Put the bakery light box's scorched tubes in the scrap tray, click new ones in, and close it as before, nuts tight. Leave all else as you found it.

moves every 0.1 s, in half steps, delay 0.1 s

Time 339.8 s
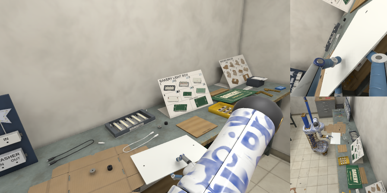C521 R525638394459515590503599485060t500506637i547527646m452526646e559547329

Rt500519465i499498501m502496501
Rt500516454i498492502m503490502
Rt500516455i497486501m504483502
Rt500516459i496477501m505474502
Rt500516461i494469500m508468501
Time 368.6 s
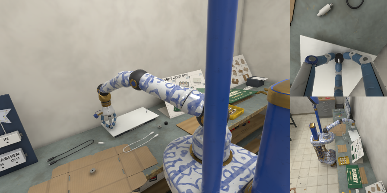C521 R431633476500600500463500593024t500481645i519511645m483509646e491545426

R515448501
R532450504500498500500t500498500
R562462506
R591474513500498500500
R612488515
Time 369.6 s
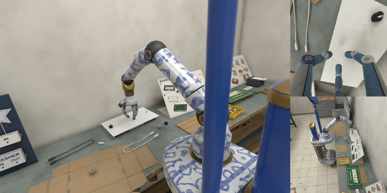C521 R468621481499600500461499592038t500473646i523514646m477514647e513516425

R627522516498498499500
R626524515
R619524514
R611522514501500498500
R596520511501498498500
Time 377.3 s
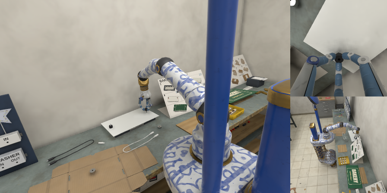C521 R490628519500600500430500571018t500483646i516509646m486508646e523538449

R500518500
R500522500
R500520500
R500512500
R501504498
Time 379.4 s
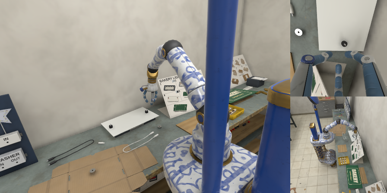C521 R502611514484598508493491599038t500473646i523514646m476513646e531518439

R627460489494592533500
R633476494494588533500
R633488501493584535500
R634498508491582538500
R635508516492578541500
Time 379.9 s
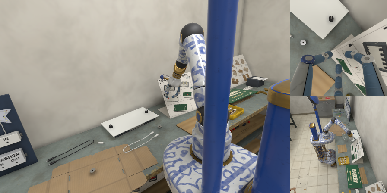C521 R537603513466591525572508569038t500473646i523514646m476514646e550504428

R632514521493574542500
R629520526495572543500
R627526530496568546500
R626530536497564548500
R624534540500560550500
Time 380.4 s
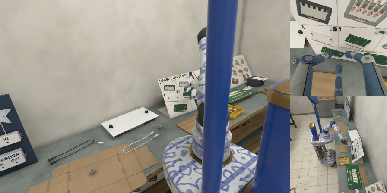C521 R573608521455576547588547508038t500473646i523514646m476514646e570508432

R619538544502556551500
R617540549503552554500
R609542552506548556500
R601542550511544556500
R585538544513540557500
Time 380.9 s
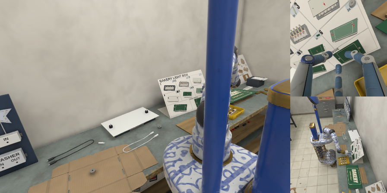C521 R602617533452554569554580474038t500473646i523514646m476514646e594529440

R566532538515534553500
R537520524512522533500
hold
hold
hold
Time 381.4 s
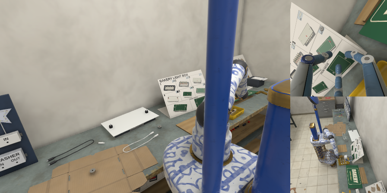C521 R617623541455531584514595472038t500473646i523514646m476514646e607548441

hold
hold
R497500501
R496500503
hold
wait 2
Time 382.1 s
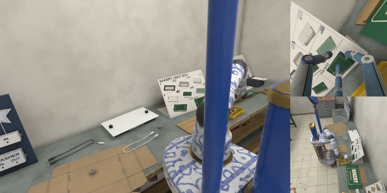C521 R616623542456531584514595473038t500473646i523514646m476514646e607548441

B500499500
B498496500
B496492500
R501500498 B494488500
B491484500
B489481500
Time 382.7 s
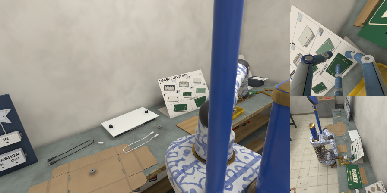C521 R620623542456531584514595473038t500473646i523514646m476514646e611548441

B487477500
B486474500
B484471500
B482468500
B481466500
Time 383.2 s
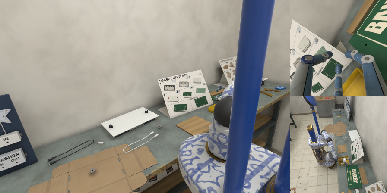C521 R633623542456531584514595473038t500473646i523514646m476514646e626548442

B480464500
B480463500
B479462500
B478462500
B479462500
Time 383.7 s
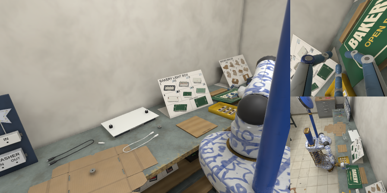C521 R657623543456531584514595473038t500473646i523514646m476514646e648548443

B479462500
B479462500
B480464500
B481466499
B482468500
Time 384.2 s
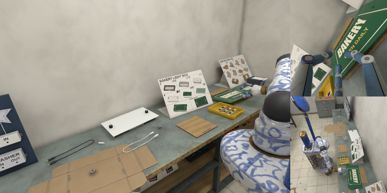C521 R681623544456531584514595473038t500473646i523514646m476514646e672548444

B484470500
B485473500
B487476500
B489480500
B491483500
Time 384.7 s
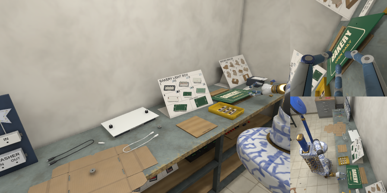C521 R699623545456531584514595473038t500473646i523514646m476514646e690548444

B493487500
B495491500
hold
hold
hold
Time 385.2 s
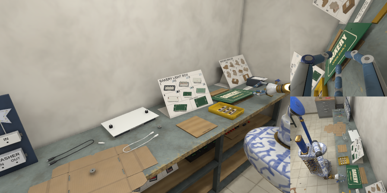C521 R706623545456531584514595473038t500473646i523514646m476514646e697548445

hold
hold
R503514499
R507526499
R507518499
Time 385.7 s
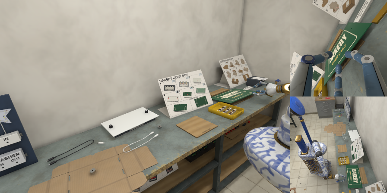C521 R706623545456531584514595473038t500473646i523514646m476514646e697549445

R503506499
hold
hold
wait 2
R503498499
hold
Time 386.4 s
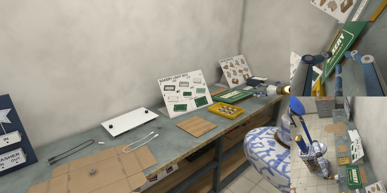C521 R707627545456531584514595473038t500473646i523514646m476514646e698552445

hold
hold
Rt500520499i520512500m480512500
Rt500521499i522513500m478513500
Rt500516499i519511500m481511500
hold
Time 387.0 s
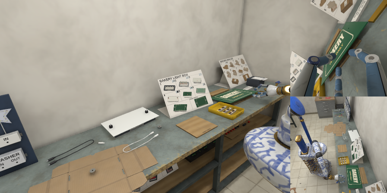C521 R707627545456531584514595473049t500488646i537522647m462522647e698552445

hold
Ri502501500
hold
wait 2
R479512498504500505500
R456524497510500507500
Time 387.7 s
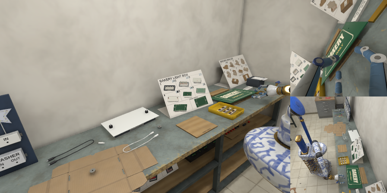C521 R707627545456530584514595473060t500494646i547527647m453527647e698552445

R449528498511500508500
R449528498511500508500
R453524502511500508500
R461520509508500506500
R471510521504498505500
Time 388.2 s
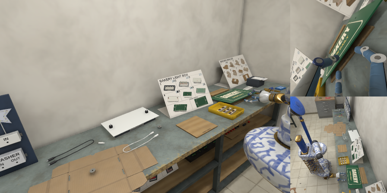C521 R694634545454518587506598483060t500494646i547527647m453527647e698557446

R477504531
R479502534500500500500
R481502535
R481500535
R482498533
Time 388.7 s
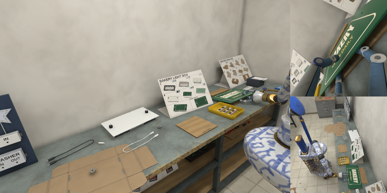C521 R687635554453517587505599484060t500494646i547527647m453527647e695562449

R488496523
R493490512
R497490505
hold
Ri500499499m499497499
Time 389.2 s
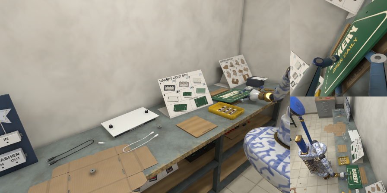C521 R685634558453517587505599484061t500494646i547528647m453529647e692564451

Ri500498499m498495499
Rt500510493i500497499m498494499
Rt500526476m498494500
Rt500532463m499495501
Rt500522470i500501501m501497502
Rt500521459m503495502
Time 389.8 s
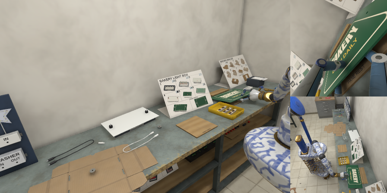C521 R685634558453517587506599484068t500514628i547529646m451529646e692564452

Rt500515451i500493502m504488501
Rt500516455i500486502m506481500
Rt500516459i498477502m507472499
Ri495470500m510467498
Ri490467499m514465497
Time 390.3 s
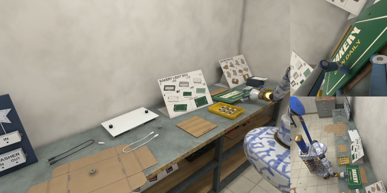C521 R685632558453515587506599486077t500520618i549536646m452536646e692564451

hold
hold
hold
R501492498504500505500
R504482497511500508500
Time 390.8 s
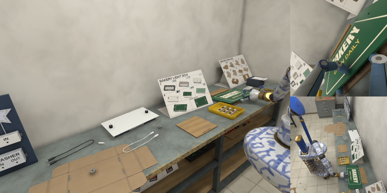C521 R685633558453516587506599485074t500518619i549533647m453534646e692564451

R505472496514500508500
R503470495516502509500
R502470496515502510500
R502474496516500509500
R502482496
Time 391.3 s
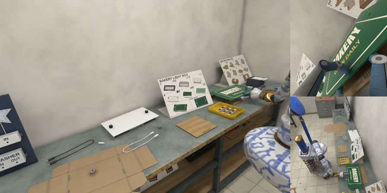C521 R686626557453501589498600498075t500518618i549534647m453534646e695565450

R501492498505500503500
hold
hold
hold
hold
R509494482
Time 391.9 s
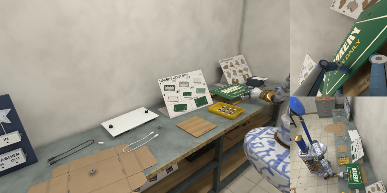C521 R686624557453498588496600501075t500518618i549534647m453534646e696566449

R520490463
R529486450
R531484446e522474480
R528484452504498502500e517478482
R524488460
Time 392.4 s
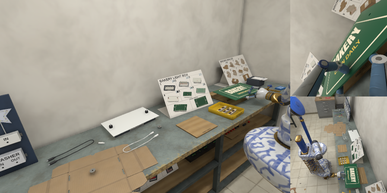C521 R692622547454498589496600501075t500518618i549534647m453534646e700559445

R512494477
hold
hold
hold
hold
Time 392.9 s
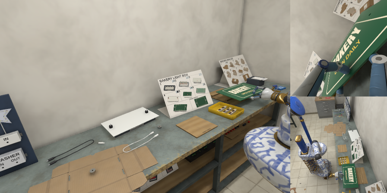C521 R695621542453497588496600501075t500519618i549535647m453535646e702557443

B500502500
B499506500
R498496499 B499511500
B499516500
B498520501
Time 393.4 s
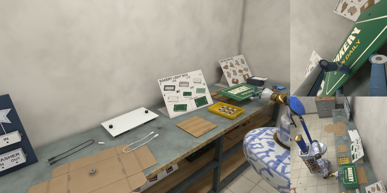C521 R694621541453497588496600501075t500519618i549534647m453535646e700557441

B498524501
B498528500
B497532500
B497537501
B497540501
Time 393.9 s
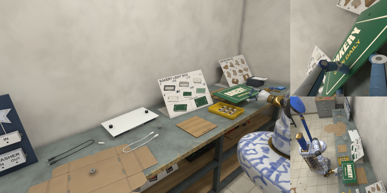C521 R681621532453497588496600501075t500519618i549534647m453534646e688557433

B496543501
B496546501
B496549500
B495552500
B495554501
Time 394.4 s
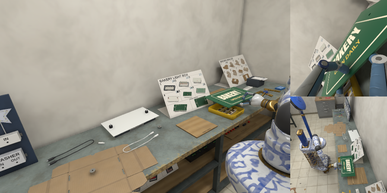C521 R663621520453497588496600502075t500518618i549534647m453534646e668557418

B495556501
B495558501
B495559501
B495560501
B495560501
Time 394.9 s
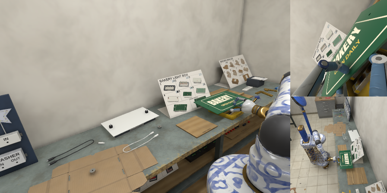C521 R635621499452497588496600501075t500518618i549534647m453534646e643557400

B495561501
B494561501
B494561501
B495559501
B495558501
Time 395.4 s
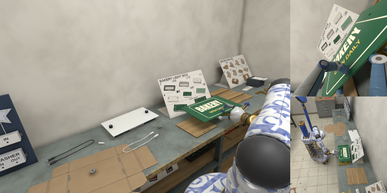C521 R610621481452497588496600501075t500519618i549534647m453534646e616557380

B495557501
B495555501
B496553501
B496550501
B496548501
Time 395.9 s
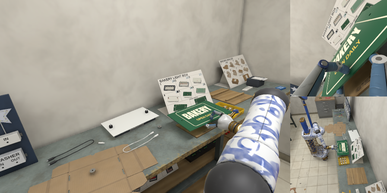C521 R584621463452497588496600501076t500519618i549535647m453535646e591557362

B496545501
B496541501
B497537501
B497534500
B497530500
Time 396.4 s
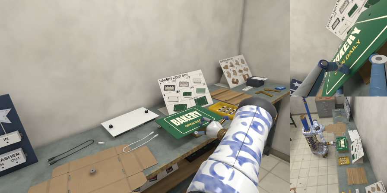C521 R564621448451497587496600501075t500519618i549535647m453535646e571557347

B498526500
B498522500
B499518501
B499513501
B499508500
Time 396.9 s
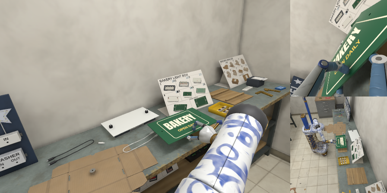C521 R551620439451497587496600501075t500519618i549534647m453534646e560557339

hold
hold
hold
hold
R472496505500498500500
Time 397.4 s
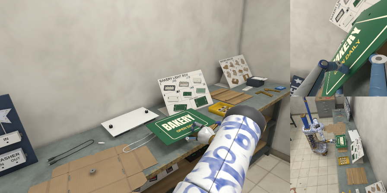C521 R550621437451497587496600501075t500518618i549534647m453534646e559557338

R440496512498496499500
R418490518498496499500
R408482521498496499500
R403474526498496499500
R402470532498494499500
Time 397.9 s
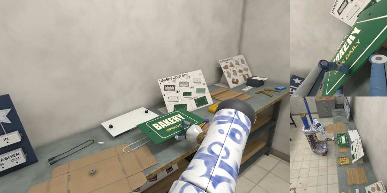C521 R533619441449499586497600499075t500518618i549534647m453534646e553552341

R404468540499494497500
R406470544497496496500
R410474550497498498500
R412482558497498498500
R415490565497496498500
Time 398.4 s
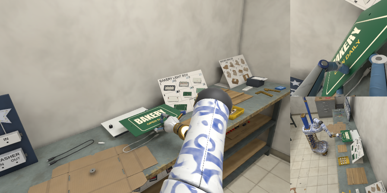C521 R507612453446504584500600496075t500518618i549534647m453534646e541546347

R417496566497498498500
R421504568497498498500
R422510569497498496500
R427514569497500496500
R431516565495500497500
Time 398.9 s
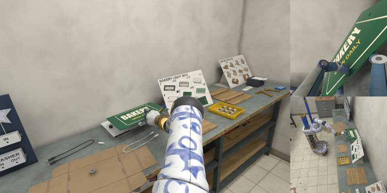C521 R484613471443509582503600492075t500519618i549535647m453535646e525556356

R440518558495500497500
R453516547497502496500
R474508526499502497500
hold
R503496502
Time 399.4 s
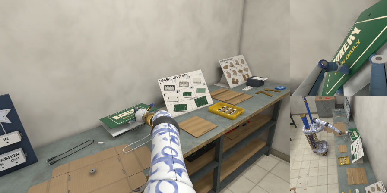C521 R469617485442514580507599487076t500519618i549535647m453535646e510573360

hold
hold
hold
R503506499
R501512498
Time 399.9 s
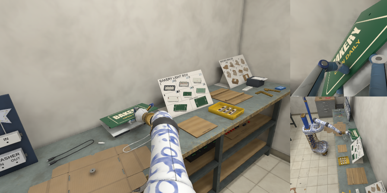C521 R469617485443515581507599487075t500519618i549534647m453535646e510573360

R501516498499500502500
R501514498
R500510500
R499504502
R502502501
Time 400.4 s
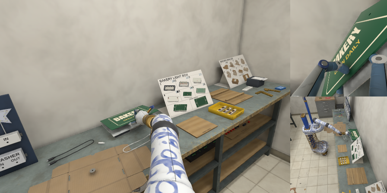C521 R469621485443515581507599486075t500519618i549534647m453534646e509577360

R503500502502498501500
R504500500
R503500499
R502500497
R498500495502502501500
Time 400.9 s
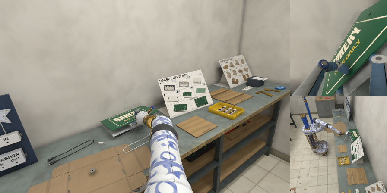C521 R470622485442515580507599486075t500518618i549534647m453534646e509579360

R496498495502504501500
R496496495
R499498497500502500500
hold
R502498501502500501500
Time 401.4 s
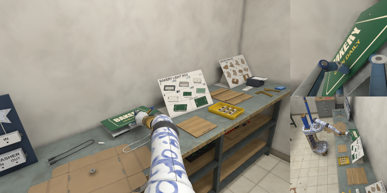C521 R469622484444515581507599486075t500518618i548534647m453534646e509576360

R502498501502498501500
R502498501
R502500501
R502506501
R503508499503502504500
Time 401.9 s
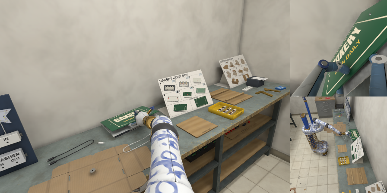C521 R469623485443515581507599486076t500519618i548535647m453535646e509578360

R503506499
hold
hold
hold
R502500501500500500500t500511482i499496500m500496501
